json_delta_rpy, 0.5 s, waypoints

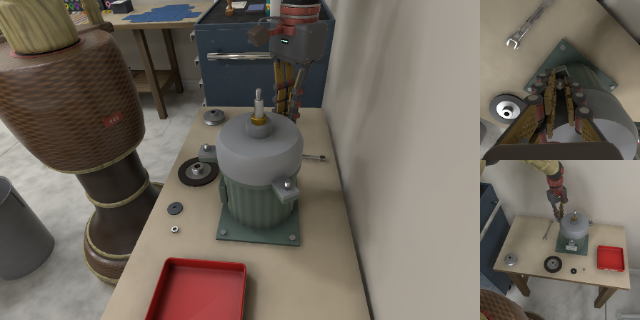R 696 112 899, 0 -9 -100, 92 -39 3, 11. Camera 881 -316 1191, -45 60 -66, 83 55 -6

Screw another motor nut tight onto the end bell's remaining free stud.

{"arm": {"position": {"x": 0.2, "y": 0.8, "z": 0.4}, "rotation": {"roll": 1.3, "pitch": -7.2, "yaw": -63.6}, "grip": 0.07}}
